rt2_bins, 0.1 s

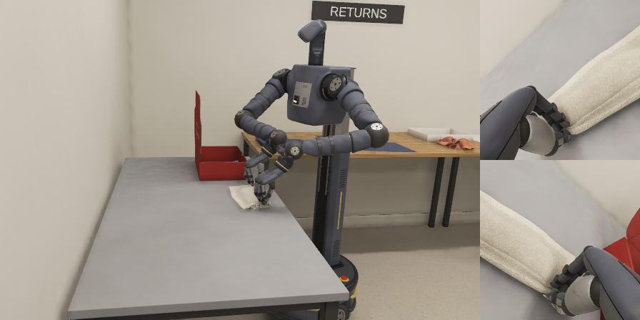R 449 131 28, 0 0 -100, 94 -33 0, 2, tips 15 33 125, 21 51 126, 5 50 125, -13 47 121, -28 49 109. L 516 323 29, 0 0 -100, -95 32 0, 1, tips 16 -35 125, 21 -52 126, 5 -51 125, -12 -47 122, -28 -49 110. Base. Camera 1369 1626 586, -48 -84 -25, -87 49 3

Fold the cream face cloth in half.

0 128 128 128 128 128 128 255 128 128 128 128 128 128 128 128 128 128 128 128 128 128 128 128 128 128 128 128 128 255 128 128 128 128 128 128 128 128 128 128 128 128 128 128 128 128 128 128
